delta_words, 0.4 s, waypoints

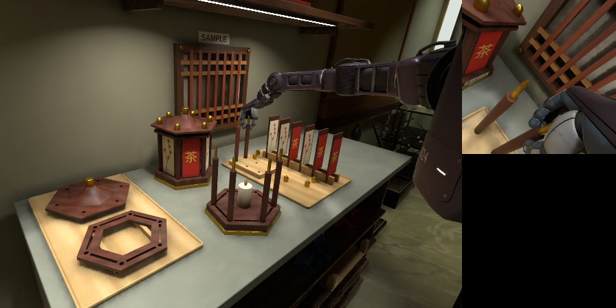R 84 289 1013, 0 100 0, -85 0 53, 16, tips 12 25 104, 20 53 105, 6 55 105, -9 33 55, -18 32 50. Base. Camera 446, 2 37 93, 100 -6 0

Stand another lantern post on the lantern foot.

R down 4 tipaway 0 close 16t500505500i500492500m500494500r500500500l500501500 B500500500
